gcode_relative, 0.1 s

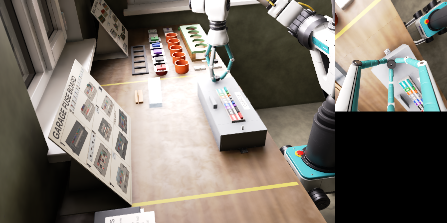R 534 -52 85, 0 1 -100, -44 90 1, 28, tips 0 -20 198, 18 10 199, -19 11 199. Base. Camera 818 1018 666, -6 -83 -56, -99 11 -6

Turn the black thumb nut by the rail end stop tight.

G91 G1 X0.9 Y0.5 Z-0.2 A0.1 B0.2 C12.3 S30.1
M100 (index) 1.0 0.6 -0.4
